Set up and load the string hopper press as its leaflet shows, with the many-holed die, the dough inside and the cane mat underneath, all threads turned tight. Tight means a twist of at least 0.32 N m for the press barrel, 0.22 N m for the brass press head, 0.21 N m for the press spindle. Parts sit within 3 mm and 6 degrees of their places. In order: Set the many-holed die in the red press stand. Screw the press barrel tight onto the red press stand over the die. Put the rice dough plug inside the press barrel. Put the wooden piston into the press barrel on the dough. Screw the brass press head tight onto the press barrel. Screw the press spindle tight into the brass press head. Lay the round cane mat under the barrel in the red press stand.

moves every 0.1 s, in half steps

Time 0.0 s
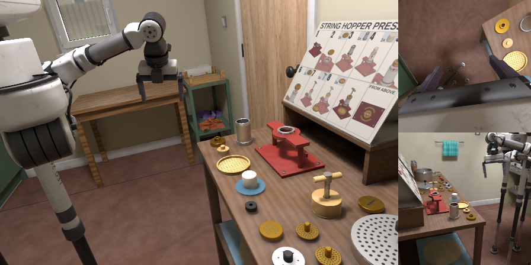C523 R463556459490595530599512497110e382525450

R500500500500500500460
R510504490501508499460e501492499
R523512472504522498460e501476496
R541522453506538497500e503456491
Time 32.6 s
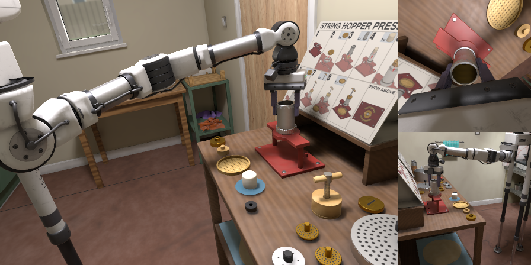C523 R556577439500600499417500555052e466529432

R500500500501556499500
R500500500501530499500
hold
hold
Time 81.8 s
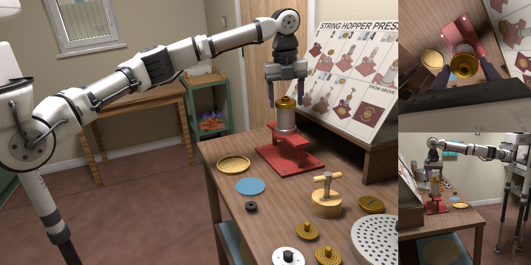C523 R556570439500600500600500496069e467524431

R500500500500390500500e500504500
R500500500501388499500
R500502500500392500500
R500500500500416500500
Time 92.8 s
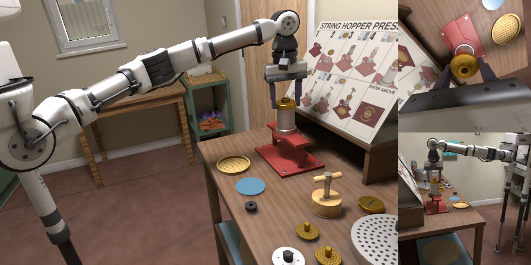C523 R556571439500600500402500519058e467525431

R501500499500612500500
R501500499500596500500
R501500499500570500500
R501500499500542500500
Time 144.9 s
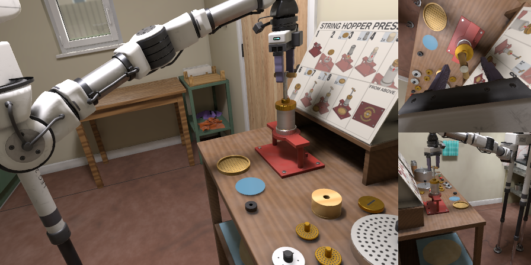C523 R557549439500600500559500581072e470512424

hold
hold
R500500500500500500460
R500500500500500500460
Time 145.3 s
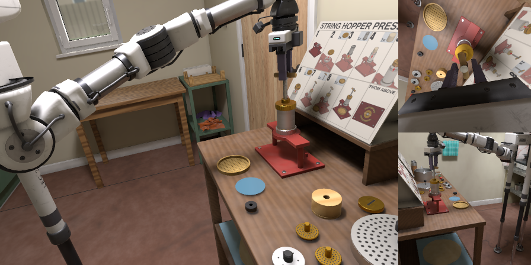C523 R557549439500600500559500581032e470512423

R500500500500500500468
hold
hold
hold
R501500501500506500500
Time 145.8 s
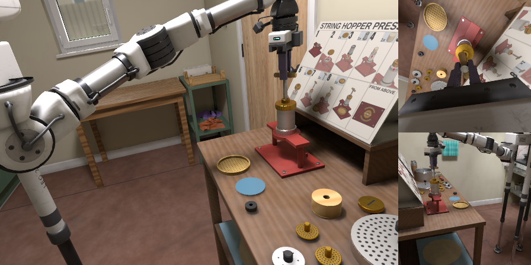C523 R556549439500600500559500581017e470512423

R501500501500542500500
R501500501500582500500
R501500501500604500500
R501500501501608499500
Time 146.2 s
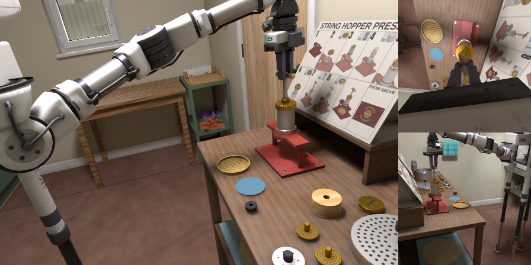C523 R556549439499600499590501544017e470512423

R501500501501608499500
R501500501500608500500
R501500501501608499500
R501500501501608499500
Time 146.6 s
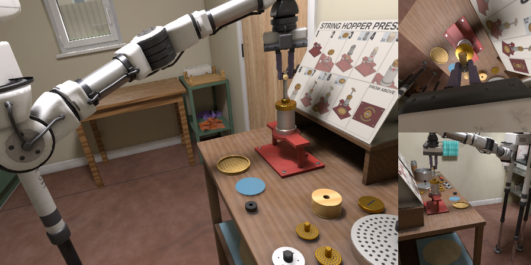C523 R556549439500600500595500469017e470513424

R501500501500606500500
R501500501500606500500
R501500501501608499500
R501500501501608499500
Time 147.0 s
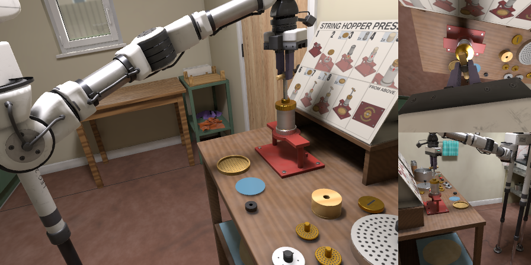C523 R556549439500600500546500411017e470513424

R501500501500608500500
R501500501500606500500
R501500501501606499500
R501500501501608499500
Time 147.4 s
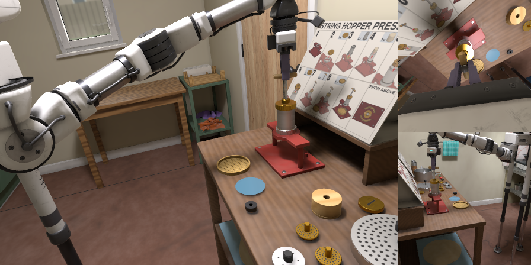C523 R556550439500600499472499404017e470514424

R501500501500608500500
R501500501500608500500
R501500501501608499500
R501500501501606499500
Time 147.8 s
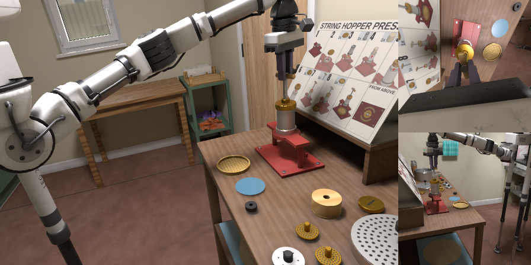C523 R556550439500600499413499451017e470514424

R501500501501606499500
R501500501503608500500
R501500501501608499500
R501500501500602500500
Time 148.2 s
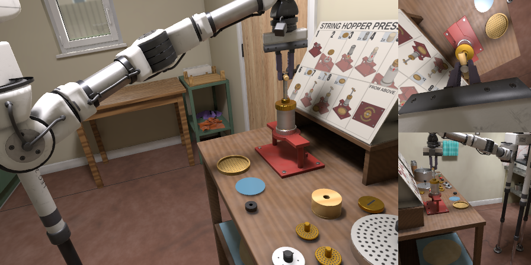C523 R556550439500600500403500526017e470514424

R500500500500578500500
R500500500500552500500
R500500500500538500500
R500500500500534500500
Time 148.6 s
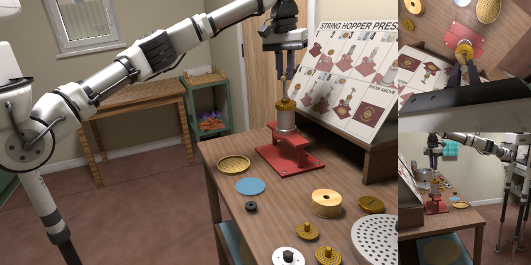C523 R557550439500600499423500564017e470515424

R500500500500522500500
hold
hold
R500500500500504500517
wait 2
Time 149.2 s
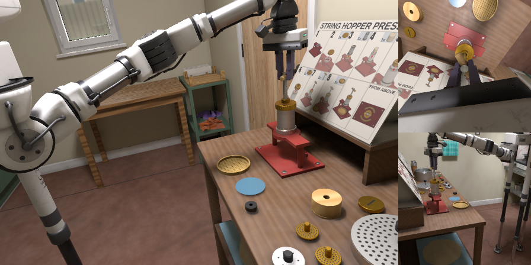C523 R557550439500600499429500570017e470515424

hold
hold
hold
hold
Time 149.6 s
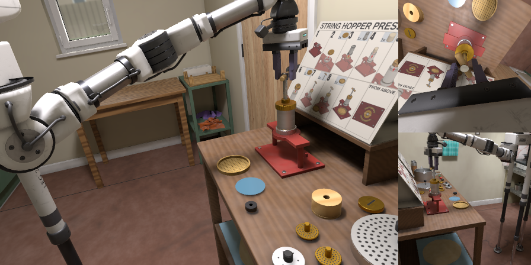C523 R557550439500600499430500571034e470515424

hold
R500474500
R499446499
R497416497
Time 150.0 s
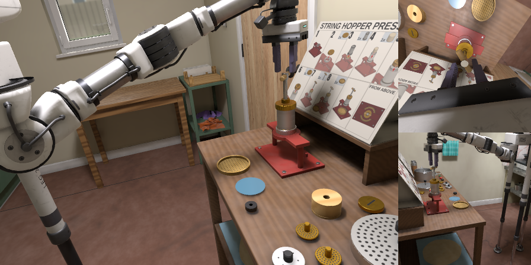C523 R556543439500600499430500571034e472512421

R494410497500496500488
R477446487496484504500
R457494479493474507500
R444520478489468509500
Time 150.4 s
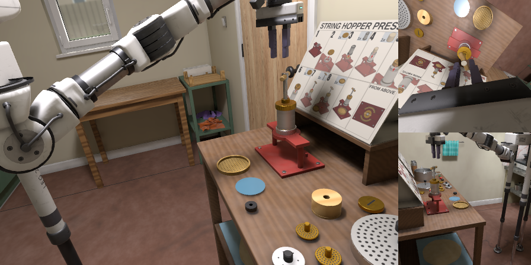C523 R551534437497600497421500562022e471506420

R434536471485460510500
R422558460482450510500e412530590
R415576453476444511500e402546592
R413582449472438509500e401564585
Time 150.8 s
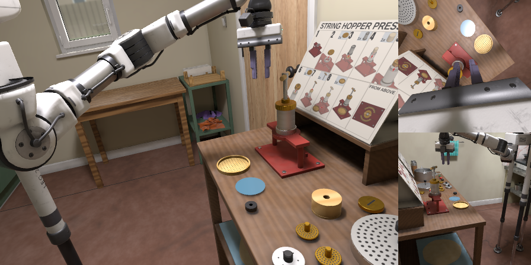C523 R535546428494598482405500530022e453513438

R423584444469432507500
R434588438468428502500
R446592438465422497500
R454596441463416493500
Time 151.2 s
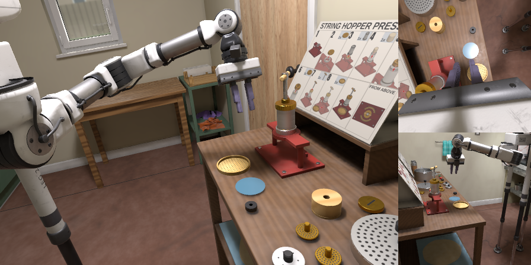C523 R522564416510591461403501477022e432528451

R466598452463410487500
R479598467464406480500
R486594489468404473500
R486590512472402468500
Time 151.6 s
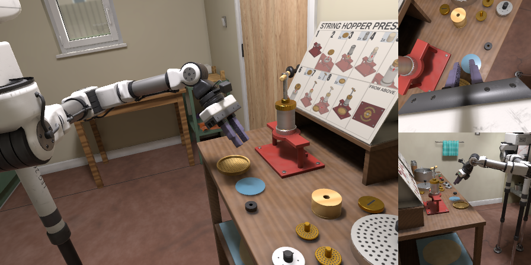C523 R518584412551577462439501421022e404548455

R480578530478408465500e365592469
R474566542485420464500e381610451
R473556546490430466500e403632434
R476544543495440473500
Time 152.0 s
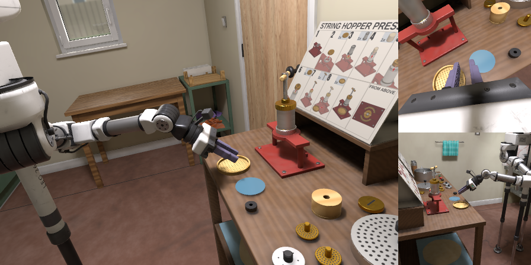C523 R514597421581559493491500400022e380570446

R481532535498454482500
R491516519500476489500
R496506507
hold
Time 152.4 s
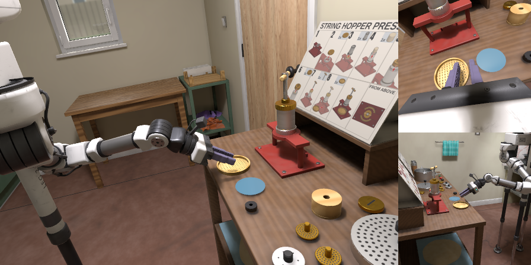C523 R512600425585553505507500400022e374585436

hold
R507514498501500501500
R514528500
R517536499
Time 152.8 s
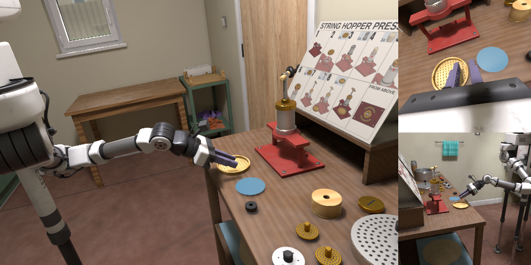C523 R514604425584553506507500400022e375586436

R514536500
R507532498e504508496
R503524500e500496503
R500514500e499494504
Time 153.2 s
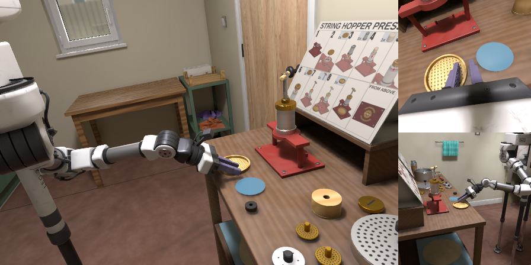C523 R515610424585553506507500400022e376588435

Re500496503
hold
hold
R500502500
R500502500500498500478
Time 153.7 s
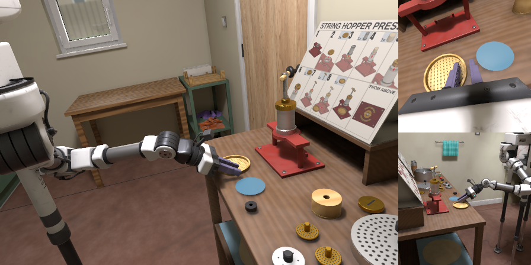C523 R515610424584553506507500400022e376588435

R500502500
R500502500500500500500
hold
R500500500
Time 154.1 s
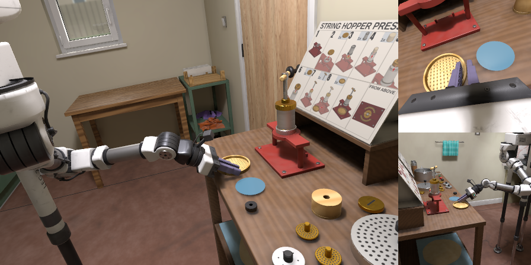C523 R515611424584553506507500400005e376588435

hold
hold
hold
R506476500500502500500
R517456497500508500500
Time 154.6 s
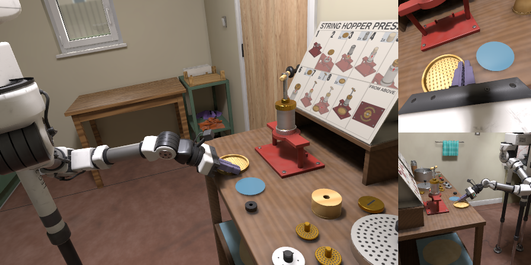C523 R516609424585553506507500400003e377588436

R546468491500526500500
R575494485500540500500
R576504486500540500500e580404564
R558502491499530499500
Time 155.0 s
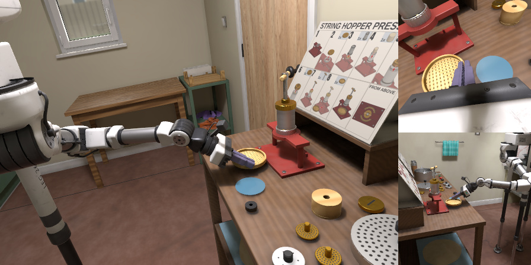C523 R528606422583554487484500401003e390572448

R531498496500516497500
R511498500501506499500
hold
hold
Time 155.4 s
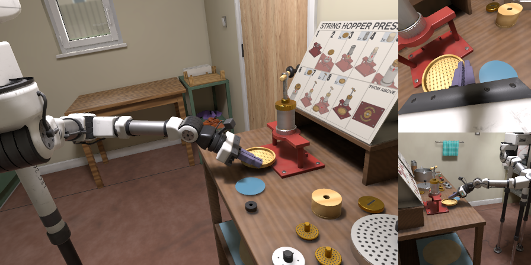C523 R532606421582553481477501403003e394566451

R520502502499500499500
R541504506
R557504510497500500500
R561504511499500499500
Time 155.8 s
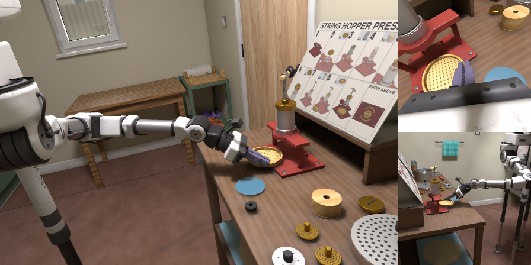C523 R539606422582553480476499403003e402566451

R554504510499500499500
R543502507
R523500505499498499500
R507500501
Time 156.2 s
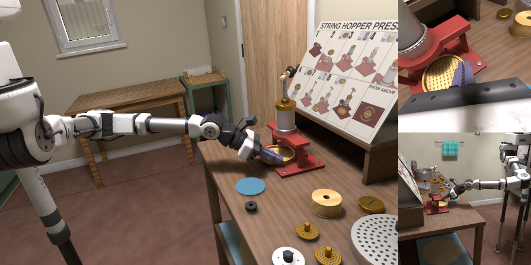C523 R548607424583552479477498403003e410566452

hold
hold
R519502504
R537504507
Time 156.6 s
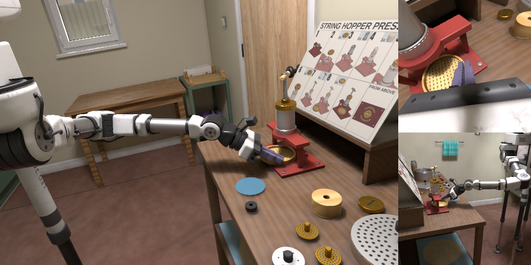C523 R549607424583552479477498403003e411567451

R540506507e541488500
R530506506
R516504504
R506502503
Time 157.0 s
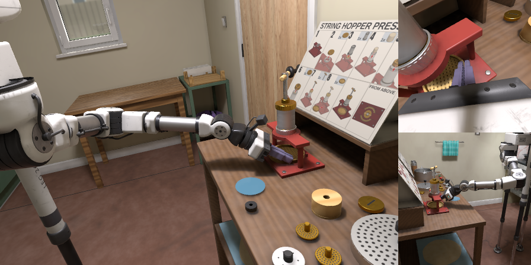C523 R556608425583552479477498403003e418565451

hold
hold
R500502500500500500514
hold
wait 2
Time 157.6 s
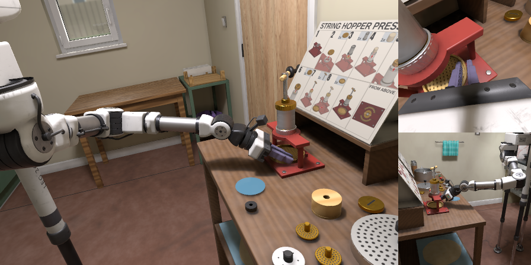C523 R556609425583552479477498403017e418565451

hold
R500498500
R493492502
R479482505
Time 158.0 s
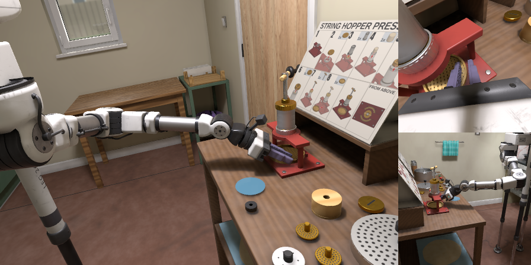C523 R555608425583552479477498403017e417565451

R461472510
R444464513
R433460516500500500533
R428460518
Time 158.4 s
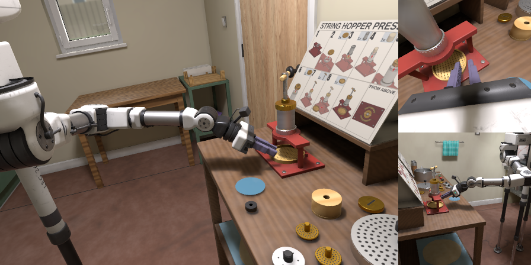C523 R543600428583552480477498403017e406561453

R435464516
R448468512
R466478507
R483490503
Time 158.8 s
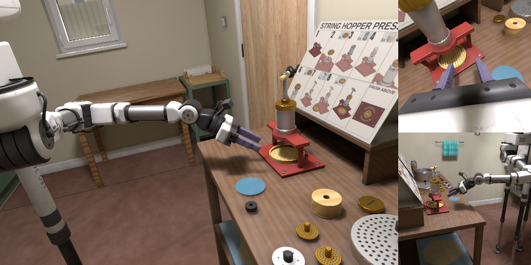C523 R533594431583551480477498403050e394557453

hold
hold
hold
hold
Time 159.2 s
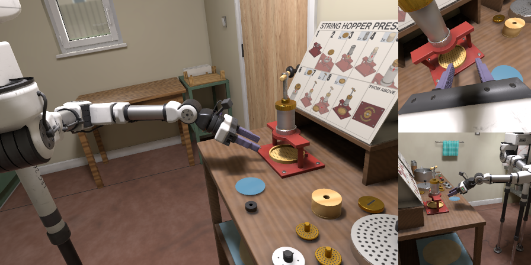C523 R533594431583552480477498403050e394557453

hold
hold
hold
hold
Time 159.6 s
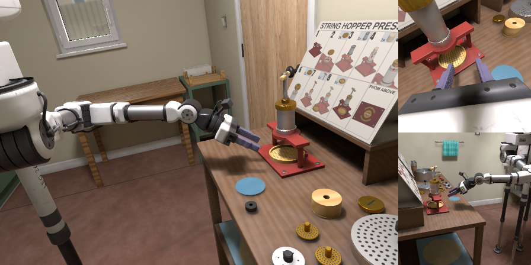C523 R533594431583552479477498403050e394557453

done
